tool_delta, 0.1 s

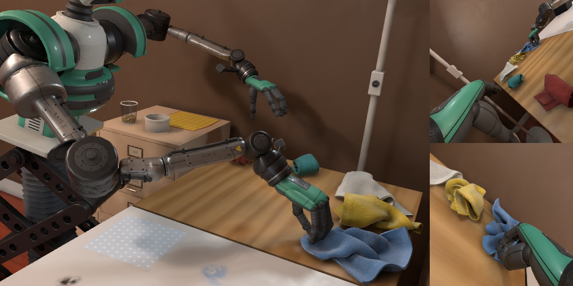R 238 477 829, 17 98 -9, 89 -19 -42, 0, tips 15 48 120, 22 55 124, 4 55 124, -13 53 122, -27 55 110. L 187 375 1393, 22 94 -26, -61 34 72, 96, tips 15 13 123, 21 -105 124, 4 -106 125, -13 -107 121, -27 -101 104. Base. Camera 670, 2 33 94, 100 -7 0

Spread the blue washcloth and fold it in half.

R500501497t501507497i499492497m500496499r500499500l500499500 L500500500t500500500i500499500m500501500r500500500l499497498 B500500500
